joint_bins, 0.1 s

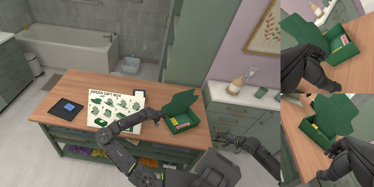R joints 100 84 -81 132 92 -59 16, 428 -235 173, 11 8 -99, 80 58 14, 40, tips 13 13 104, 18 66 106, 3 66 105, -10 66 102, -23 68 92. L joints 106 64 -96 116 91 -49 12, 511 170 157, 11 -10 -99, -72 68 -15, 67, tips 13 1 105, 18 -79 105, 4 -79 105, -11 -79 102, -24 -80 90. Torso joints 609. Base. Camera -179 261 1074, 71 8 -70, 18 -98 8

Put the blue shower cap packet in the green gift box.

128 128 128 128 128 128 128 127 128 128 128 128 128 128 128 128 128 128 128 128 128 128 128 131 143 131 138 129 121 129 215 128 128 128 128 128 128 128 128 128 128 128 128 128 128 128 128 128 128 128
